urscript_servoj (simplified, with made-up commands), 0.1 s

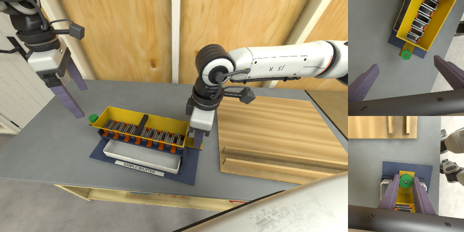R joints 93 48 -92 125 -87 90 -158, 356 -171 147, -1 -1 -100, -82 57 0, 29. L joints 121 18 -129 68 -52 78 127, 564 165 235, 0 0 -100, -100 -3 0, 128. Torso joints 394. Base. Head -17 48. Camera 145 -23 541, 63 -20 -75, -30 -96 0
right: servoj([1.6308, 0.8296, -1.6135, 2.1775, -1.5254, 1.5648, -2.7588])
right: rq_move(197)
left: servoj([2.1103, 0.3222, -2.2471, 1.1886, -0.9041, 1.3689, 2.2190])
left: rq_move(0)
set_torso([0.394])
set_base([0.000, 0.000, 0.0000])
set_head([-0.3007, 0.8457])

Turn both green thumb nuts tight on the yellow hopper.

right: servoj([1.6318, 0.8287, -1.6143, 2.1769, -1.5261, 1.5672, -2.7574])
right: rq_move(255)
left: servoj([2.0425, 0.3428, -2.2113, 1.2119, -0.9750, 1.3334, 2.2510])
left: rq_move(80)
set_torso([0.393])
set_base([0.000, 0.000, 0.0003])
set_head([-0.2989, 0.8457])
